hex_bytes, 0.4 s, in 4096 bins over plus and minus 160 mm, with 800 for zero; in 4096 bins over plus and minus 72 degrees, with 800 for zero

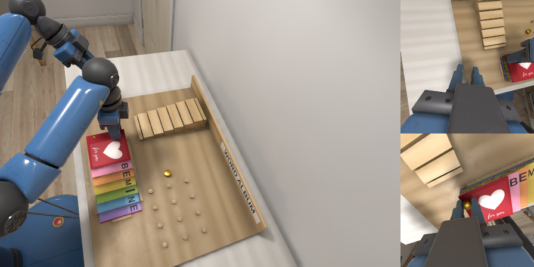R -168 620 409, 0 100 0, 12 0 -99, 21. L -245 548 577, 57 82 0, 0 0 -100, 24. Base. Camera 692, 12 82 56, 99 -14 0

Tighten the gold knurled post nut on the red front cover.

7FD7FF804800800DBCFFF800800800800800800BF2800800800
